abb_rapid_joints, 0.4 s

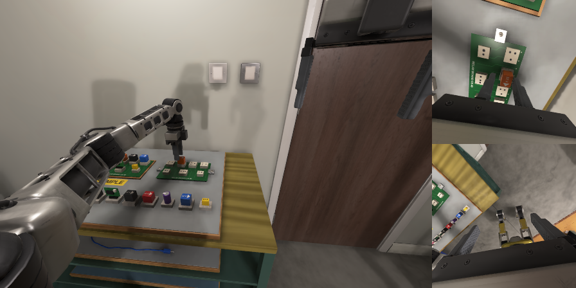R joints 150 -4 -125 56 -22 101 -133, 404 15 368, 0 0 -100, 0 -100 0, 110. L joints 82 57 -63 54 74 -103 -67, 508 506 88, 0 0 -100, 88 47 0, 37. Torso joints 278. Base. Camera 118 50 405, 76 50 -42, 55 -83 0
T_ROB_R: MoveAbsJ [150.0,-4.2,-125.2,56.3,-22.3,101.3,-132.9], vmax, fine, tool0;
T_ROB_R: g_MoveTo 110.0;
T_ROB_L: MoveAbsJ [81.8,56.5,-63.2,54.0,74.4,-103.1,-67.3], vmax, fine, tool0;
T_ROB_L: g_MoveTo 37.0;
Set_torso [278.5];
Set_base [0.0,0.0,0.0];

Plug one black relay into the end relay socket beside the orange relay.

T_ROB_R: MoveAbsJ [150.0,-4.2,-125.2,56.2,-22.3,101.4,-132.9], vmax, fine, tool0;
T_ROB_L: MoveAbsJ [79.2,74.2,-62.6,74.0,82.5,-105.4,-63.8], vmax, fine, tool0;
